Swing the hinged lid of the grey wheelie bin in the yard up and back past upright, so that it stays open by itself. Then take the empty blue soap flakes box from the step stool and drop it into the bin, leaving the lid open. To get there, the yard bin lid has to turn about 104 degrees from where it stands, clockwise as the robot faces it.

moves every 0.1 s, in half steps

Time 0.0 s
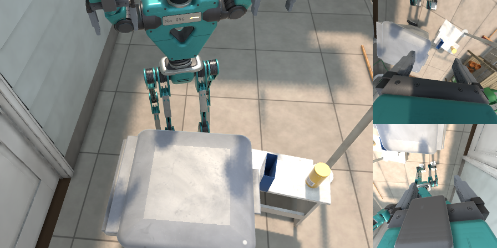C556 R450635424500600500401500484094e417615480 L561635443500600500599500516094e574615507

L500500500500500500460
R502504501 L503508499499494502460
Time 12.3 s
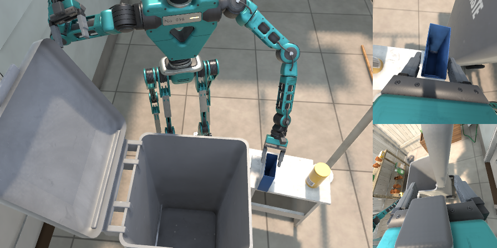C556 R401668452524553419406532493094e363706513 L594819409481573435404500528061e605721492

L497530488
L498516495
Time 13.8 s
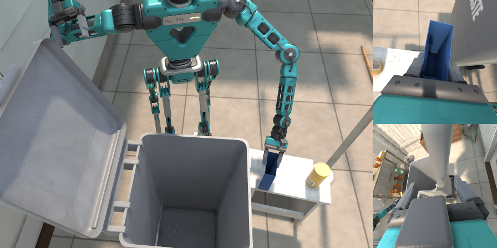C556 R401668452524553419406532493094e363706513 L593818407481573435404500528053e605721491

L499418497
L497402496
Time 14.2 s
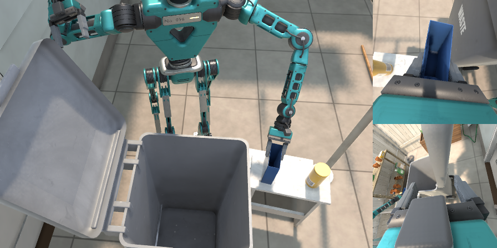C556 R401668452524553419406532493094e363706513 L593794407481573435404500528053e613703492

L494394495
L492394494
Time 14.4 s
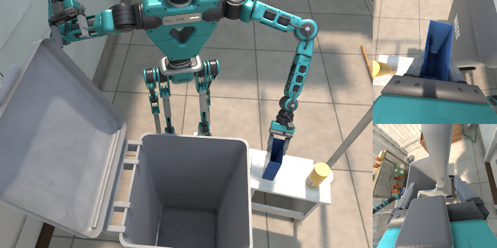C556 R401668452524553419406532493094e363706513 L592783406481573435404500528053e615692492

L492410494
L494434495
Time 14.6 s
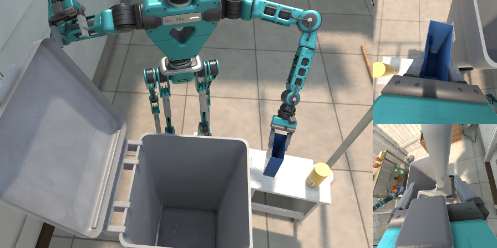C556 R401668452524553419406532493094e363706513 L591773406481573435404500528053e616682491

L496452494
L496456494
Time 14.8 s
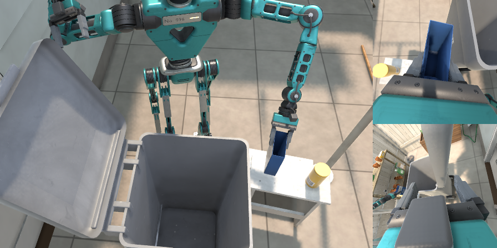C556 R401668452524553419406532493094e363706513 L591770405481573434404500528053e615677492

L494454495
L490436493
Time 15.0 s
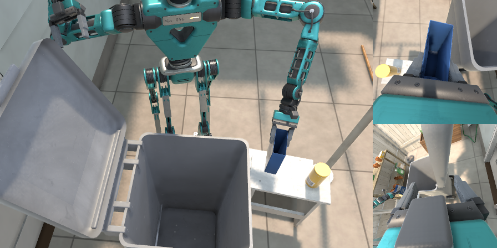C556 R401668452524553419406532493094e363706513 L590763405481573435404500528053e616675493

L485412490e510476534
L477400489e514486540
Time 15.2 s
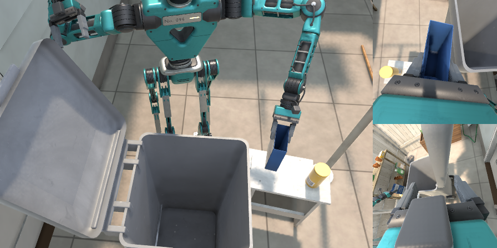C556 R401668452524553419406532493094e363706513 L588752404481573435404500528053e617672497

L473398487e512496535
L468400483e508502521
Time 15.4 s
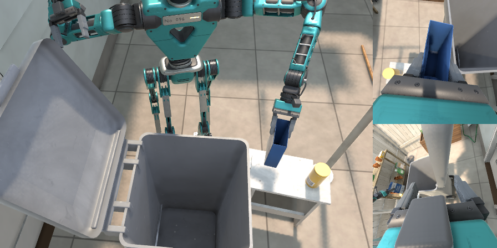C556 R401668452524553419406532493094e364706513 L585741402481573435404500528053e618671501

L464404478e502502505
L455408474e493490486
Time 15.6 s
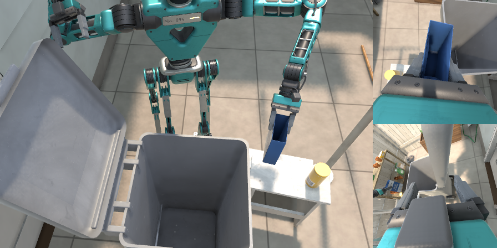C556 R401668452524553419406532493094e363706513 L581731400481574435404500528053e619672502

L445414472
L432428465
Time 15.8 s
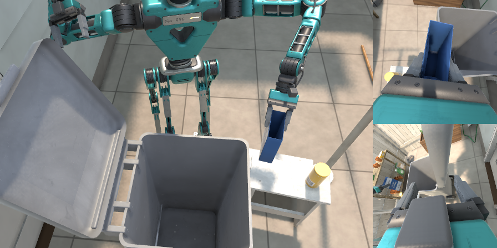C556 R401668452524553419406532493094e363706513 L574721396481574435404500528053e617669498

L421446460
L412472458
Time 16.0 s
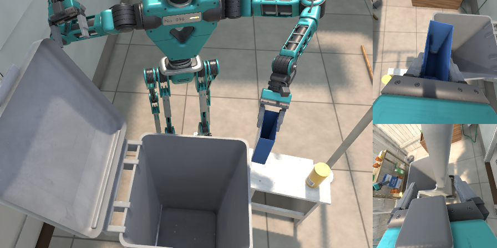C556 R401668452524553419406532493094e363706513 L565716392481573435404500528053e613665492

L407498458e449474429
L409522459e444484427
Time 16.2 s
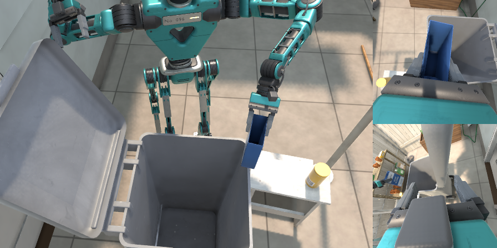C556 R401668452524553419406532493094e363706513 L557717388481574435404500528053e608662484

L410538461e443500429
L414552466e443514433
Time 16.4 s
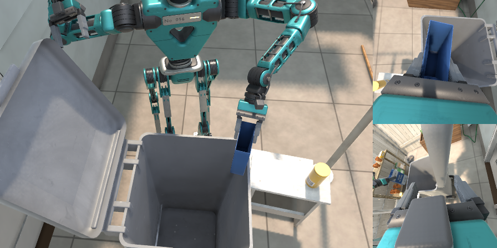C556 R401668452524553419406532493094e364706513 L545722383481574435404500528053e601662476

L418560468e442522437
L423566470
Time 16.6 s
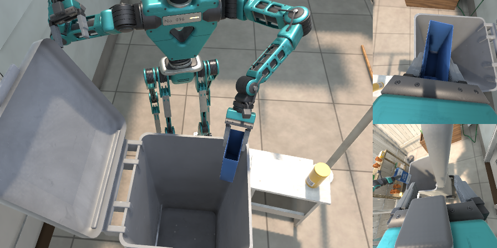C556 R401668452524553419406532493094e363706513 L536729379481574435404500528053e595664468

L430570471
L439566475
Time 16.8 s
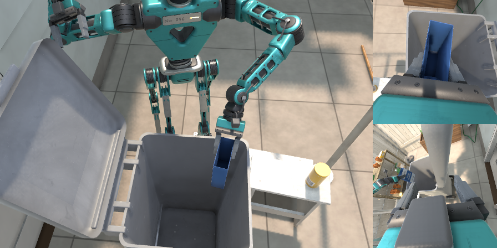C556 R401668452524553419406532493094e363706513 L530735377481574435404500528053e588669462

L449558482
L464542487
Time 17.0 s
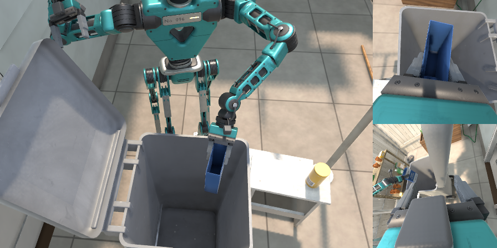C556 R401668452524553419406532493094e363706513 L523743374481574435404500528053e583673458

L479526492
L491514496
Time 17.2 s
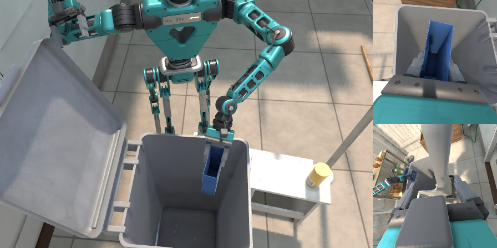C556 R401668452524553419406532493094e363706513 L521745373481573435404500528053e580676457

hold
L500500500
hold
L500498500500500500540
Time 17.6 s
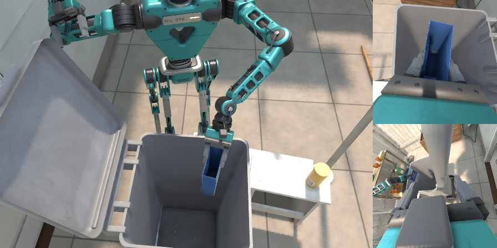C556 R401668452524553419406532493094e363706513 L521746373481573435404500528053e580676456

hold
hold
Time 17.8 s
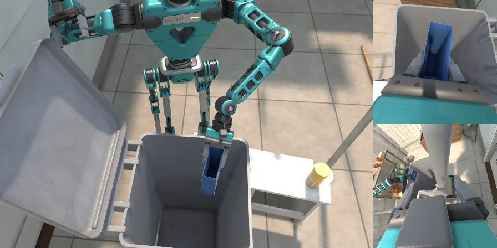C556 R401668452524553419406532493094e363706513 L521745373481573435404500528060e580676456

hold
hold
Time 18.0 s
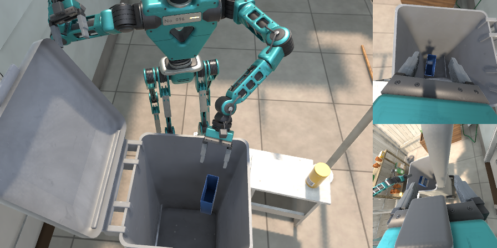C556 R401668452524553419406532493094e363706513 L521745373481573435404500528078e580676456

hold
hold
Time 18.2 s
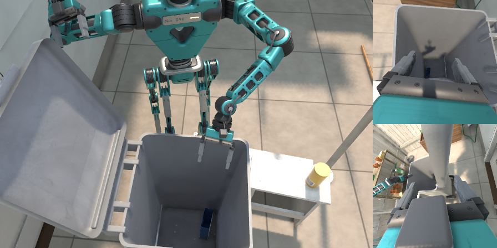C556 R401668452524553419406532493094e364706513 L521745373481573435404500528093e580676456

hold
hold
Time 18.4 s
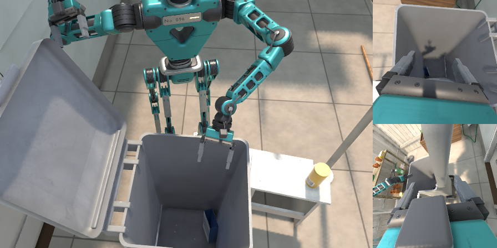C556 R401668452524553419406532493094e364706513 L521745373481573435404500528093e580676456

L501494503
L501486507
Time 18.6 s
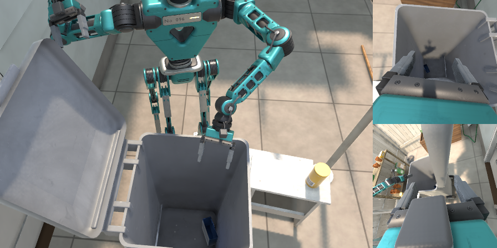C556 R401668452524553419406532493094e364706513 L521745374481573435404500528093e580676457

L501468512
L503452517
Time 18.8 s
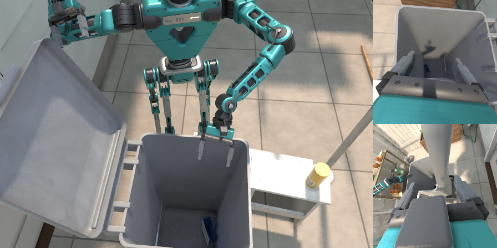C556 R401668452524553419406532493094e364706513 L521742375481573435404500528093e581674457

L503446521
L504448520
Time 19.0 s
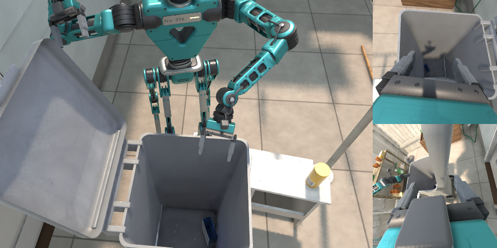C556 R401668452524553419406532493094e363706513 L521737376481573435404500528093e583670459

L502460514e509470513
L502474510e505478509
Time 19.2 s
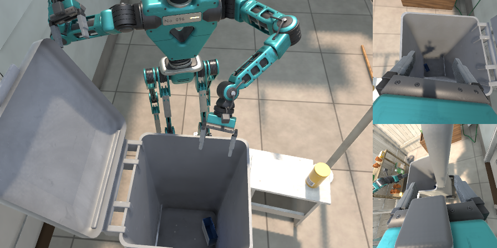C556 R401668452524553419406532493094e363706513 L522731379481573435404500528093e584667461

L502488505
L501496503
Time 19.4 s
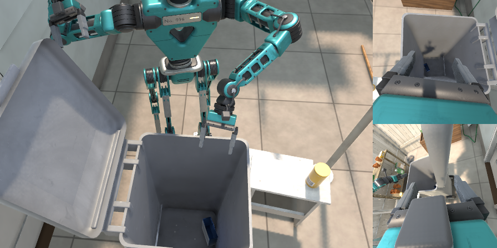C556 R401668452524553419406532493094e363706513 L522729380481573435404500528093e585665461

hold
hold
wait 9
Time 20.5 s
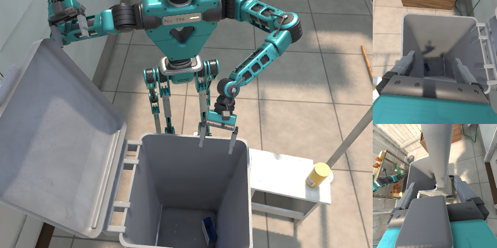C556 R401668452524553419406532493094e363706513 L522729380481573435404500528093e585665461

hold
hold
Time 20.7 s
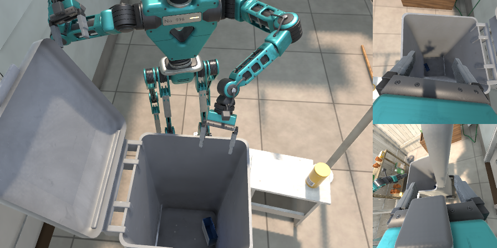C556 R401668452524553419406532493094e363706513 L522729380481573435404500528093e585665461

hold
hold
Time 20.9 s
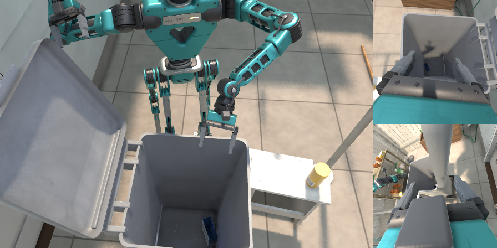C556 R401668452524553419406532493094e363706513 L522729380481573435404500528093e585665461

done
